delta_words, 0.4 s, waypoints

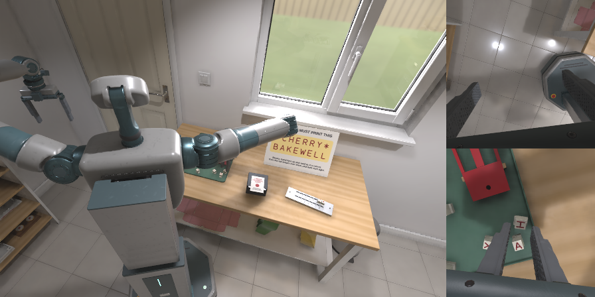R 53 1051 970, 0 100 0, 75 1 -66, 32. L -784 655 893, 0 100 0, 98 0 18, 128. Base. Camera 1112, 3 67 74, 100 -4 0

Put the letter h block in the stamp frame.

R right 1 down 31 away 3 ccw 1 L right 0 B500500500
